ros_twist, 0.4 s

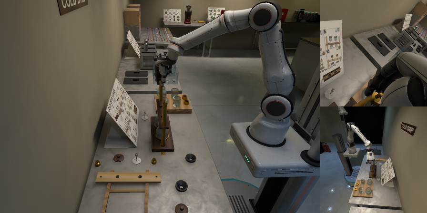R 527 -441 305, 1 1 -100, 32 -95 0, 10, tips 21 52 175, 34 82 177, 9 85 177, -15 61 79, -31 59 72. Base. Camera 618 702 840, -7 -85 -53, -100 6 3

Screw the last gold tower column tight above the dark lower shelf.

twist: {linear: {x: 0.004, y: -0.003, z: 0.000}, angular: {x: 0.00, y: 0.00, z: -1.54}}
gripper: {position: 0.000}
thumb: {thumb_x: 0.000, thumb_y: 0.000, thumb_z: 0.000}
index: {index_x: 0.000, index_y: 0.000, index_z: 0.000}
middle: {middle_x: 0.000, middle_y: 0.000, middle_z: 0.000}
ring: {ring_x: 0.000, ring_y: 0.000, ring_z: 0.000}
little: {little_x: 0.000, little_y: 0.000, little_z: 0.000}
cmd_vel: {linear: {x: 0.000, y: 0.000}, angular: {z: 0.000}}
